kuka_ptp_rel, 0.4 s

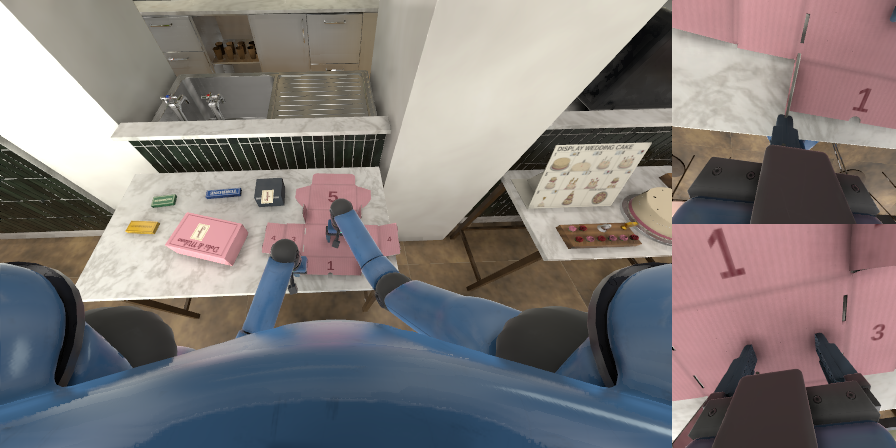R joints -25 20 66 0 -86 26, 509 -18 15, 0 0 -100, -2 -100 0, 85. L joints -15 -13 113 -1 -97 14, 350 144 54, 5 0 -100, -2 -100 0, 0. Torso joints 757. Base. Head 0 60. Camera 91 -1 866, 50 0 -87, 0 -100 0

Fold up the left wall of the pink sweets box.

R: PTP_REL {A1 0.01, A2 -0.15, A3 0.31, A4 0.01, A5 -0.11, A6 -0.01}
L: PTP_REL {A1 0.98, A2 3.88, A3 0.54, A4 0.00, A5 -4.38, A6 -1.03}
L: GRIP(0.1)
